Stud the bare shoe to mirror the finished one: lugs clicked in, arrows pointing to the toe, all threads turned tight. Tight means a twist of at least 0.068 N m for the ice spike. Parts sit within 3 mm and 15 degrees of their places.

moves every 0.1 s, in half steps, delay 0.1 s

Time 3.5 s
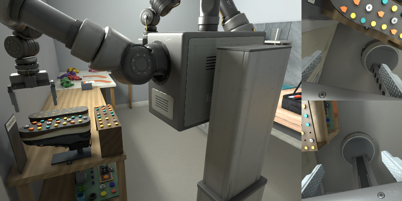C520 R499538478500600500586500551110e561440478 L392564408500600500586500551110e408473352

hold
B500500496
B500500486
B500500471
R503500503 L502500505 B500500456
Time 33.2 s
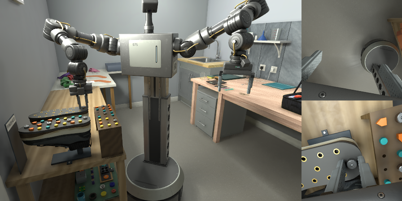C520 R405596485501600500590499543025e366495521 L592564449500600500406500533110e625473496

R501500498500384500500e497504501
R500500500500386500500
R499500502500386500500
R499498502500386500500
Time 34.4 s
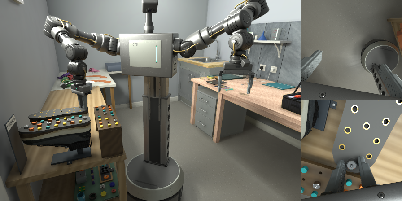C520 R405596485501600500420501560022e368492520 L592564449500600500406500533110e625473496

R499500502500594500500e497506501
R499500502500610500500
R500500500500614500493
R500500500501614498500
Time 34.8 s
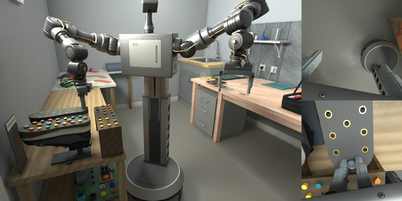C520 R405596485501600499464501593016e367493521 L592564449500600500406500533110e625473496

R500500500501614498500e495510502
R500500500501614498500
R500500500500614500500
R500500500500614500500
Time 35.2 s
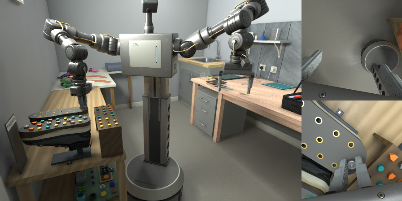C520 R405596485501600499542500591016e366495521 L592564449500600500406500533110e625473496

R500500500501614498500e495508502
R498500499501616498500
R498500499501616498500
R498500499500614500500
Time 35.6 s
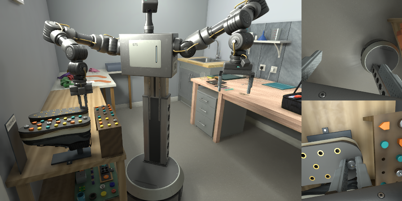C520 R405596485501600499594499533016e364498521 L592564449500600500406500533110e625473496

R498500499500614500500e498506499
R498500499501614498500
R498498499501614498500
R498498499501614498500
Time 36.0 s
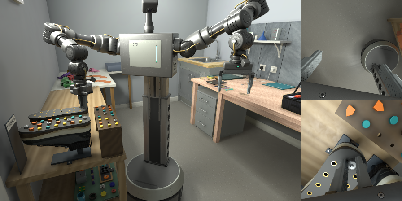C520 R405596485501600499589499455016e364500521 L592564449500600500406500533110e625473496

R498498499500614500500e497508501
R498498499500614500500
R496498498500614500500
R496498498500614500500e497506501
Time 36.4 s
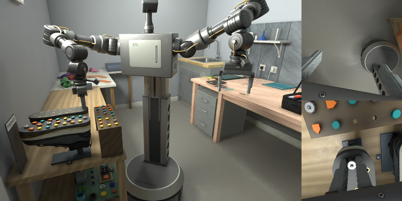C520 R405596485501600499531499405016e363502522 L592564449500600500406500533110e625473496

R497498501500614500504
R497498501500614500500
R497498501500614500500e502486501
R497498501500612500500
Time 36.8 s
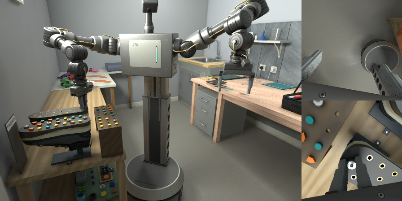C520 R405596485501600500452500412016e362504522 L592564448500600500406500533110e625473497

R497498501500612500500e505492498
R497498501501614498500
R497498501501612498500
R497498501500594500500
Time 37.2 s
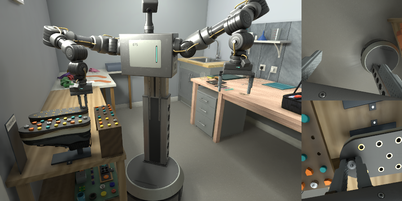C520 R405596485501600499404500472016e362503522 L592564449500600500406500533110e625473496

R497498501502568501500
R499498502502538501500
R499498502500514500500
hold
